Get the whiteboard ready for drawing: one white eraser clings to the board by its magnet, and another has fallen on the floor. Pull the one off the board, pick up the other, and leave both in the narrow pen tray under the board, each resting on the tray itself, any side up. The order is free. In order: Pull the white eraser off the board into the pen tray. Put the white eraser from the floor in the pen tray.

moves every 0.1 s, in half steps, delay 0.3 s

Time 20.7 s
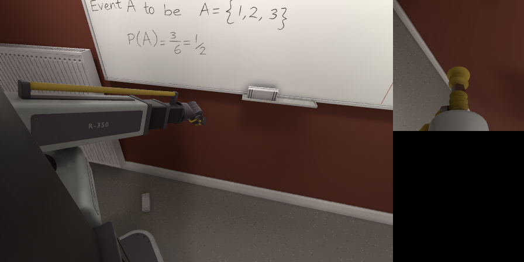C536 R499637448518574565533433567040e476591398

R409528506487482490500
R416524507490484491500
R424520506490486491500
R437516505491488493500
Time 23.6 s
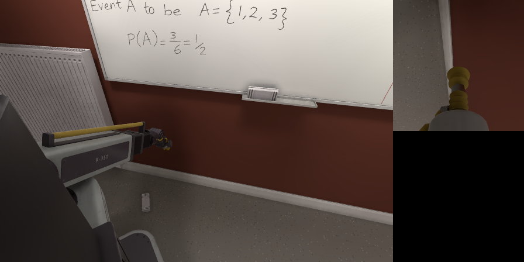C536 R456681450515585550500449586040e442628405

R500546500e500548500
R500544500e497546499
R500542500e500544500
R500544500e500544500
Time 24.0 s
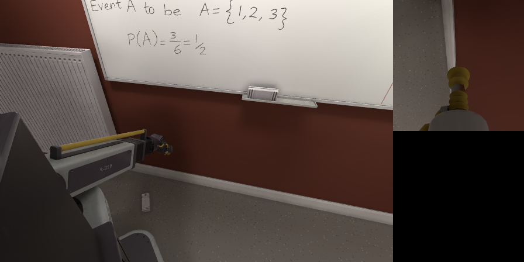C536 R456691450515585550500449586040e442637405

R502546499e500546500
R502544499e500544500
R500542500e500542500
R500542500e497544499
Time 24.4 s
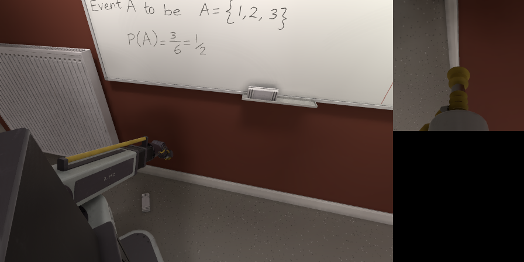C536 R456701450515585550500449586040e442646405

R500542500e498542501
R500536500e500538500
R500528500e500530500
R500520500
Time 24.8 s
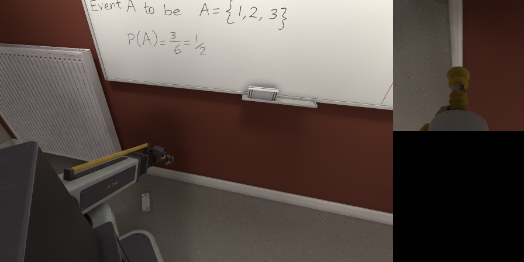C536 R457710450515585550500449586040e442656405

hold
R500504500
hold
hold
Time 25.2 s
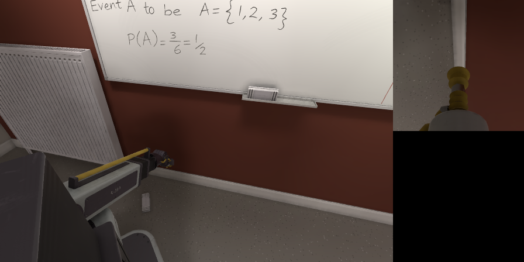C536 R457715450515585550500449586040e442662405

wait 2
R500506500e497508499
R500514500e497516499
R500524500e497526499
R500532500e500534500
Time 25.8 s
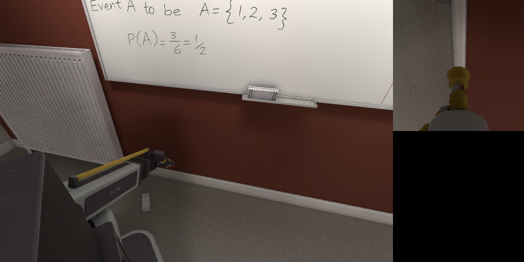C536 R457715450515585550500449586040e442663405

R500540500e497542499
R500548500e500548500
R500554500e500554500
R500552500e500552500
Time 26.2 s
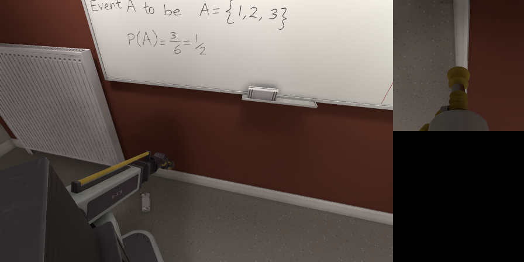C536 R457721450515585550500449586040e442668405

R500548500e500548500
R500548500e500548500
R500546500e500546500
R500542500e500542500
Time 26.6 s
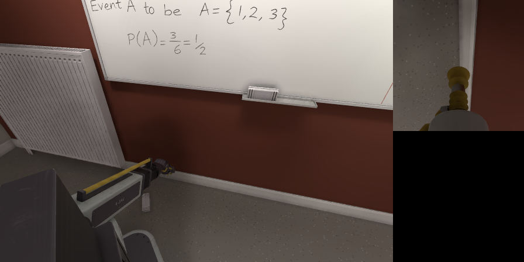C536 R457732450515585550500449586040e442678405

R500540500e499542498
R500540500e497542499
R500540500e500540500
R500538500e499540498
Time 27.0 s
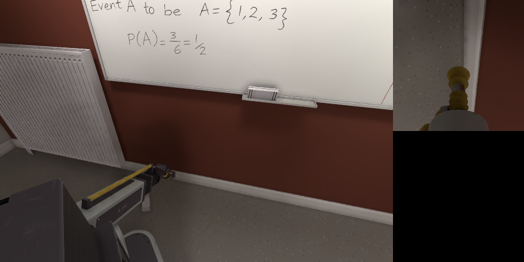C536 R457742450515585550500449586040e442688405

R500534500e499536498
R500532500e500534500
R500538500e499540498
R500540500e500540500
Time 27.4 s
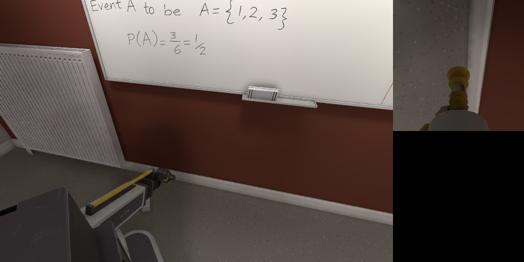C536 R457750450515585550500449586040e442697405

R500536500e500538500
R500540500e497542499
R500542500e500542500
R500542500e500542500
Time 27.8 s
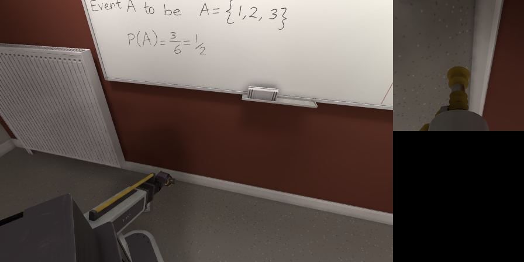C536 R457757450515585550500449586040e442704405

R500538500e499540498
R500534500e500536500
R500540500e497542499
R500542500e499544498
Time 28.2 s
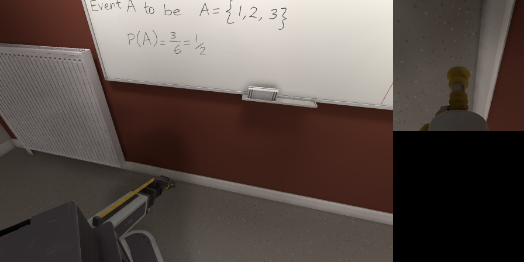C536 R457767450515585550500449586040e442713405

R500538500e500538500
R500536500e500538500
R500532500e500534500
R500524500e500526500
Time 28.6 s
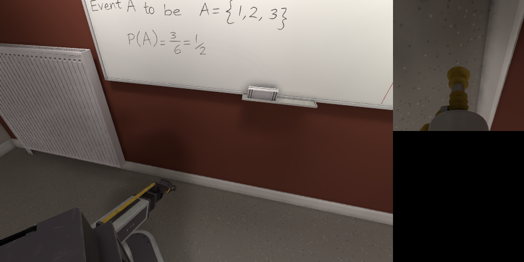C536 R457775450515585550500449586040e442721405

R500512500
hold
hold
R500504500
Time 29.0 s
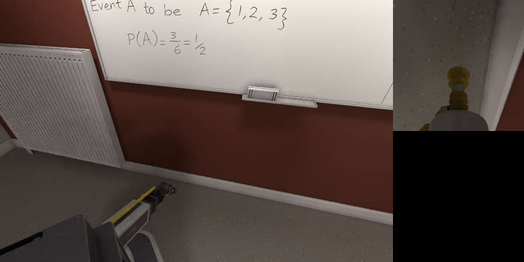C536 R457781450515585550500449586040e442728405

hold
hold
R477508501497496499500
R451518501496492500500
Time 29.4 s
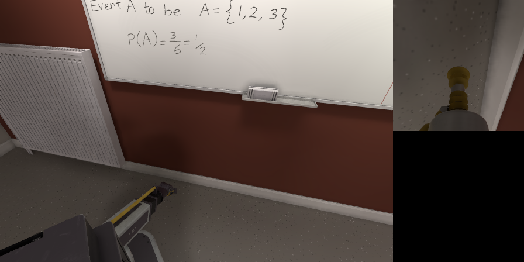C536 R457781450515585550500449586040e442729405

R434524502494490500500
R425526503492488501500
R416530503488486503500
R412532502484486503500
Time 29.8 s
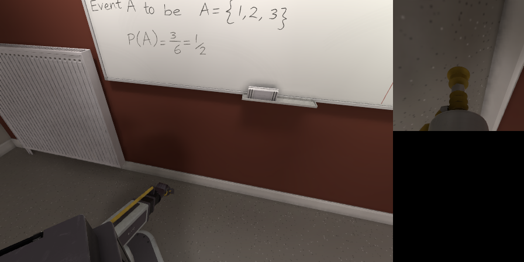C536 R450784451514586549497451587040e438730406

R412532502477486503500
R413532504474486505500
R414532506472488505500
R415530505469488504500
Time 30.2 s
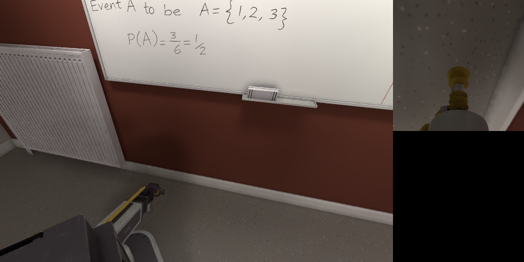C536 R434789451509590543490458590040e426734409

R425526503467490505500
R432524503466492506500
R445520504469492504500
R458516503475494502500
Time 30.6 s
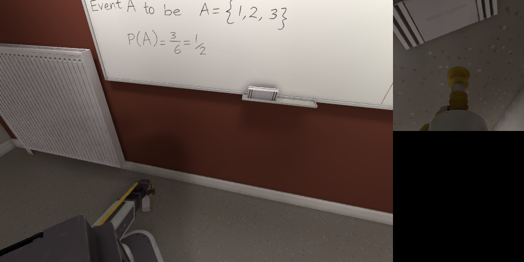C536 R416796452504597524482477596040e413737418

R477508501486498502500
R492502501
hold
hold
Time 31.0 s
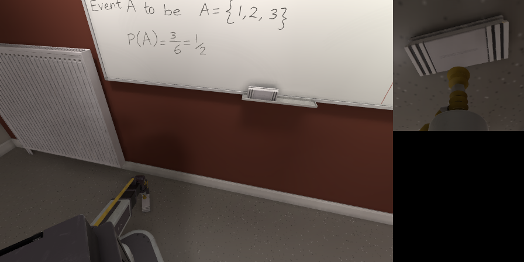C536 R403801452501600501477499597040e404740429

R500516500
R499534498
R499542498
R500538500500500500460
R500532500
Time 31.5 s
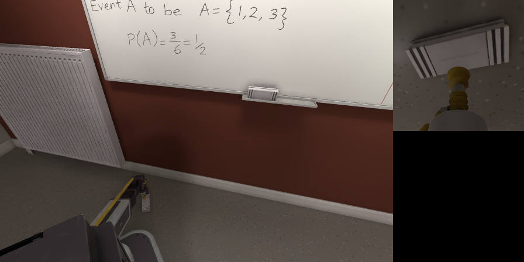C536 R403802452500600500477500597040e403742430

R500524500
R500518500
R500512500
R500506500
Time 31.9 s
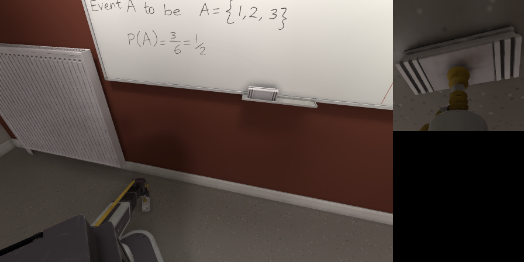C536 R403810452500600500477500597040e403749431

hold
R500506500
hold
R500504500
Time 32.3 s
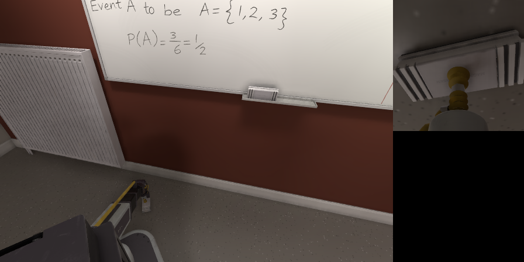C536 R403812452500600500477500597000e403751431

R500490500
R502472499
R514452496509504501500
R528442495520506500500
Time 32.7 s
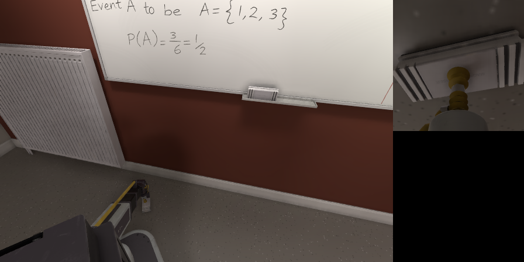C536 R403812452500600500477500597000e403751431

R544432492528510499500
R555426492532512498500
R563422489532516499500
R567418489532518499500
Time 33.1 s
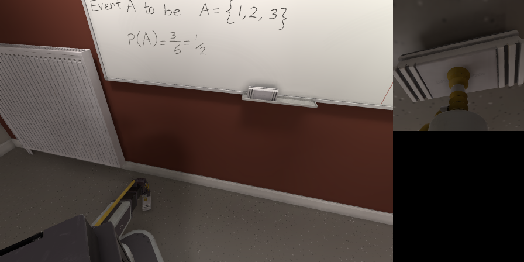C536 R406803452500600507479493598000e406743427

R571416488530520498500
R573416487528522499500
R573418487524524501500
R575420488520526500500
